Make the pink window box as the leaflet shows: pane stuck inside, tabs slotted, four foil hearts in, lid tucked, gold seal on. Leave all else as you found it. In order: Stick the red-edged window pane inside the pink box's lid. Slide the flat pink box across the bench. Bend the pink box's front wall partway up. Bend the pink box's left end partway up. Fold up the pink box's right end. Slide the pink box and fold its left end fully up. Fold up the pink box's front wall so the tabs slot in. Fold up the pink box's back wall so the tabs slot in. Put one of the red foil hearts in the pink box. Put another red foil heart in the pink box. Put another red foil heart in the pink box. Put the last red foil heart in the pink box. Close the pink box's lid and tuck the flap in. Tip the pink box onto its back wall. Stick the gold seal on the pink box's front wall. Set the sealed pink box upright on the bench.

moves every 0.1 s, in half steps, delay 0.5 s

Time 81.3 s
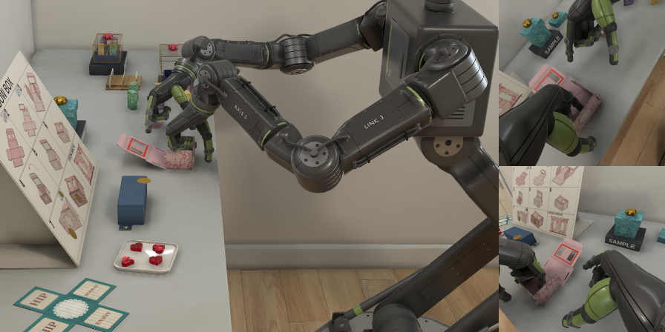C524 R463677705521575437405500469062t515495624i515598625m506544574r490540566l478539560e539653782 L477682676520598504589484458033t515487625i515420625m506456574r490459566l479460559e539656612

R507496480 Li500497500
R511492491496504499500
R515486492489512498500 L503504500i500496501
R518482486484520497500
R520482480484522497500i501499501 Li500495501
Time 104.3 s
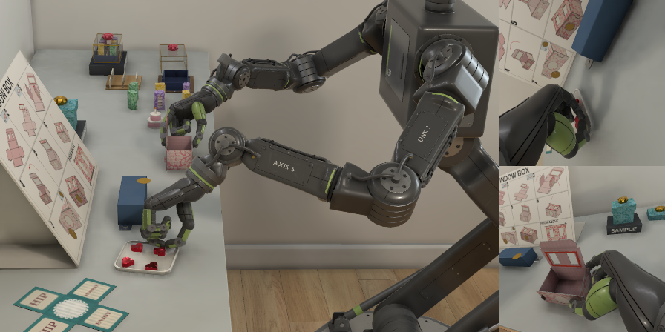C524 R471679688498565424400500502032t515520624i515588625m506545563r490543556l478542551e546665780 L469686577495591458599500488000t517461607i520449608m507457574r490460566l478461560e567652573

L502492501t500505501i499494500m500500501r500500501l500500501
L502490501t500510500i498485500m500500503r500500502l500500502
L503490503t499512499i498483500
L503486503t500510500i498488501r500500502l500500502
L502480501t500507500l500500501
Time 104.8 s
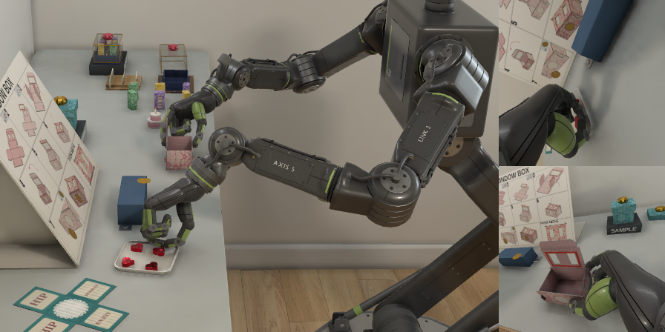C524 R471679688498565424400500502032t515520624i515588625m506545563r490543556l478542551e546665780 L469686577495591458599500488000t517460606i520449607m507457571r490460563l479461557e567652573

L500474500i499498500
L502468501
L502470501
hold
L502494501
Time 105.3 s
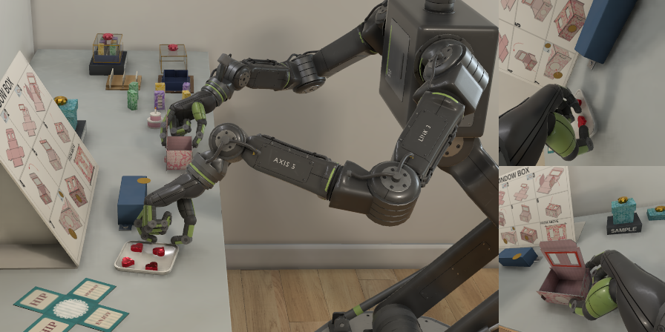C524 R471679688498565424400500502032t515520624i515589625m506545563r490543556l478542551e546665780 L469683577495591458599500488014t517473606i517432608m507457574r491460566l479461559e567651573

hold
hold
L500502497506488500500
L498506493513478501500
L497510492516474500500
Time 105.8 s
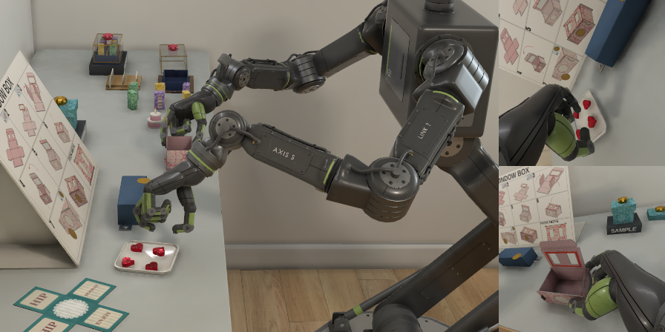C524 R471679688498565424400500502032t515520624i515588625m506545563r490543556l478542551e546665780 L469678577495591458599500488017t517476606i517431608m507457574r491460566l479461560e565649572

L499510492516472500500
L499510492516472500500
L498512493516474500500
L498512496510482501500
L500512497504490501500
L503516500
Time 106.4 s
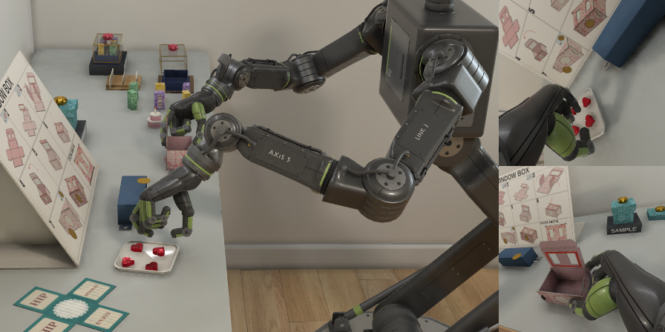C524 R471679688498565424400500502032t515520624i515588625m506545563r490543556l478542551e546665780 L468680575501594466600500504017t517476606i517431608m507457574r491460566l479461560e564650574

L502518501
L502510501
hold
Lt500500501
hold
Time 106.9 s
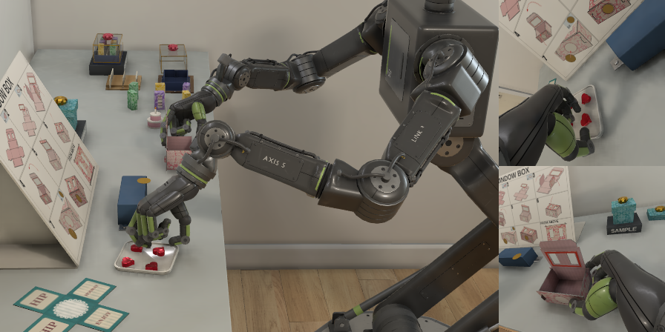C524 R471679688498565424400500502032t515520624i515589625m506545563r490543556l478542551e546665780 L468684574505597477598500521017t517476606i517431608m507457574r491460566l479461560e562652576

hold
L502502501
L502506501
hold
Lt500500501
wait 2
L501502498t501495500i500505500
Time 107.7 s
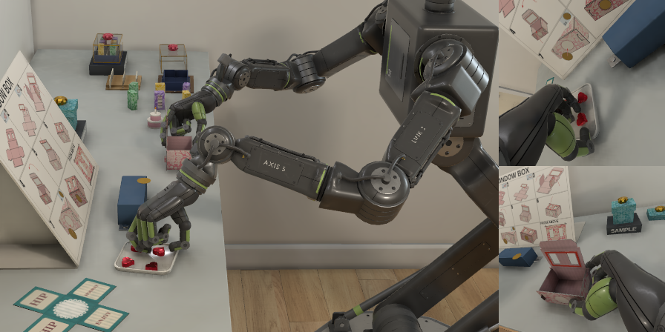C524 R471679688498565424400500502032t515520624i515589625m506545563r490543556l478542551e546665780 L468686574505597476598500521017t517475606i517431608m507457574r491460566l479461560e562653577

hold
Li501505500
L503500500i501505500
Li501505500
Lt500503500i500501500
